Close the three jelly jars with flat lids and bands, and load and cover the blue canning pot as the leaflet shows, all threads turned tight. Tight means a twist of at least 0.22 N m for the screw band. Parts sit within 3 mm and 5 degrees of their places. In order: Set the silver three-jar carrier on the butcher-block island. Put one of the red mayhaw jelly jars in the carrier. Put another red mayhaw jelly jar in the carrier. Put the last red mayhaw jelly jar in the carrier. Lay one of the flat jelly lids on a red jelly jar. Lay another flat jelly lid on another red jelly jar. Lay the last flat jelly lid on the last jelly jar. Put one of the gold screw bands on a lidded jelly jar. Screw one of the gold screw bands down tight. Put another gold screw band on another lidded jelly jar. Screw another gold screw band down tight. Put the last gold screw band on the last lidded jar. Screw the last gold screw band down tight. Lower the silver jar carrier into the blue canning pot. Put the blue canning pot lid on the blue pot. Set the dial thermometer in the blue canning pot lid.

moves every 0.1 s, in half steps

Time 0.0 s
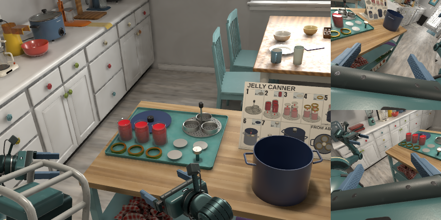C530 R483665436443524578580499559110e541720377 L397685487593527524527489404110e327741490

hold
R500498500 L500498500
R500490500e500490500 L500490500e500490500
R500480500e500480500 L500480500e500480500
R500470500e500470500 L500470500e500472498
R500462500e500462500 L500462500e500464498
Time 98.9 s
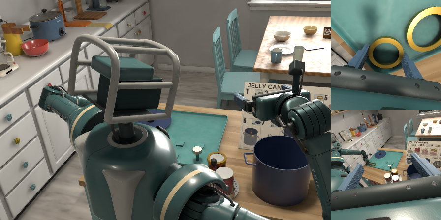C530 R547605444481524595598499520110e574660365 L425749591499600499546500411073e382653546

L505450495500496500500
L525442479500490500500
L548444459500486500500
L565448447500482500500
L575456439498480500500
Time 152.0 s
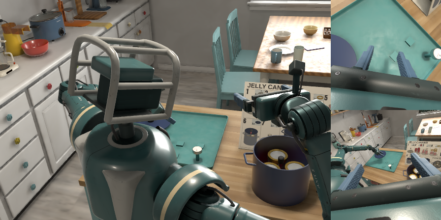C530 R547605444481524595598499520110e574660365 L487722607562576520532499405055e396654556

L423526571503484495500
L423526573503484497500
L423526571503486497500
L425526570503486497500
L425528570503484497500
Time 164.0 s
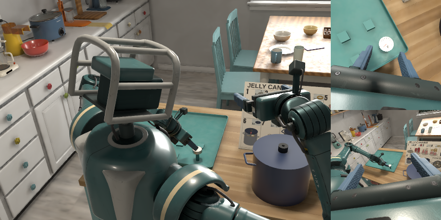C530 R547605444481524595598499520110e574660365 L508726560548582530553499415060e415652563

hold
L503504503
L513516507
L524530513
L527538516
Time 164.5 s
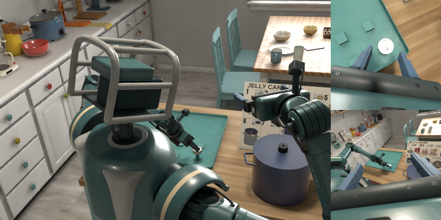C530 R547605444481524595598499520110e574660365 L511730561548582530553500415060e419653564

L525536516
L520528513
L513518507
L505510503
L502502502
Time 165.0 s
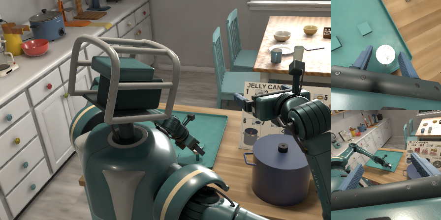C530 R547605444481524595598499520110e574660365 L515737564548583530553500415060e425656565

hold
L500498500500500500469
hold
L500500500
hold
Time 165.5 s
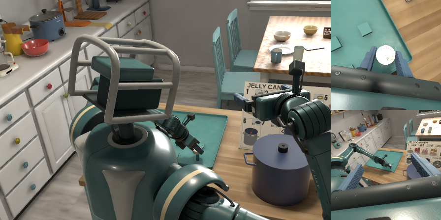C530 R547605444481524595598499520110e574660365 L515737564548582530553500415041e425656565

hold
hold
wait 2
L500478500e496484501
L500454500e490476500
L500438500e484470497
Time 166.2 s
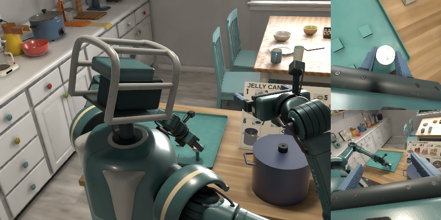C530 R547605444481524595598499520110e574660365 L515732564548582530553499415040e424653565

L503434497
L515432489500496500500
L529432478500494500500
L547434465500492500500
L559442454500490500500e573468502
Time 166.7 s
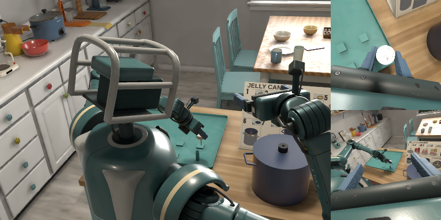C530 R547605444481524595598499520110e574660365 L521714560547582532557499418040e427647565

L567446447500490500500e589468497
L569452448502492500500e590470491
L569456446500492500500e596472482
L572458444500490500500e593474477
L572460444500490498500e593474469
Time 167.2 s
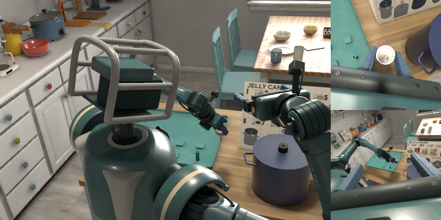C530 R547605444481524595598499520110e574660365 L540701545543583536564500423040e452638562

L572462444500492498500
L572464442500492500500
L574466443500492500500
L576466443500492500500
L574468444500492498500
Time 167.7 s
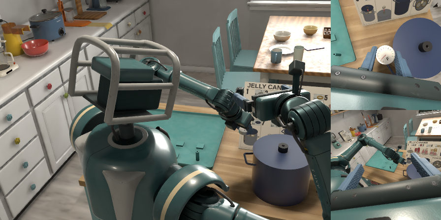C530 R547605444481524595598499520110e574660365 L560691530540582540570501429040e476634550

L572470444500490498500
L568476449500492500500
L556484459500494500500
L541490470500496498500
L522496484500498498500
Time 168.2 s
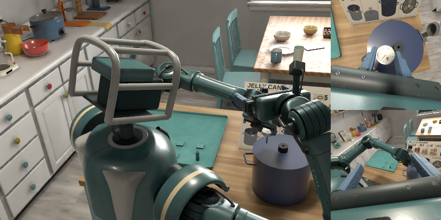C530 R547605444481524595598499520110e574660365 L576686518537582543575501434040e492633534

L507498497
hold
hold
L518498500
L536498502
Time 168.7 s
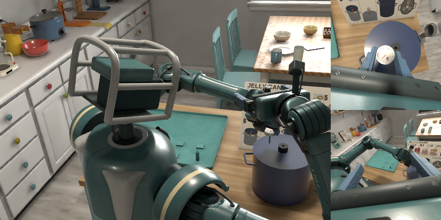C530 R547605444481524595598499520110e574660365 L579685518538582543575501434040e494634532

L551500501
L553500503
L540506503
L526510502
L514512501
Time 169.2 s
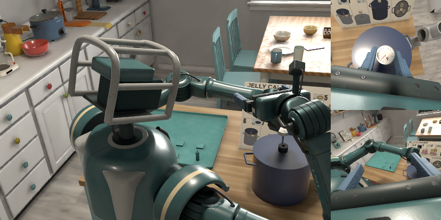C530 R547605444481524595598499520110e574660365 L590687519537582543575501434040e500637524

L506510501
L502512500
L500514500
L498520500
L498524500
